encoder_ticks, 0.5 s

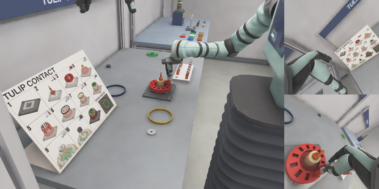R joints 21 36 -33 105 54 -136 144, 425 -298 94, -2 -3 -100, 50 -87 2, 3, tips 13 28 104, 14 50 105, 5 37 53. L joints 91 82 -58 110 116 -106 91, 466 277 500, 0 0 -100, -99 -14 0, 81, tips 13 10 103, 18 -89 104, 3 -89 105. Torso joints 399. Base. Camera 266 684 563, 25 -82 -51, -95 -30 1
2285,2457,1667,3248,2664,503,3690,3,13,28,104,14,50,105,5,37,53,3083,2979,1393,3302,3365,839,3086,81,13,10,103,18,-89,104,3,-89,105,399,0,0,2048

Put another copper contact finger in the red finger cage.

2271,2463,1731,3301,2728,415,3703,4,13,26,104,12,52,105,5,37,57,3082,2979,1393,3303,3364,840,3087,81,13,10,103,18,-89,104,3,-89,105,400,0,0,2048
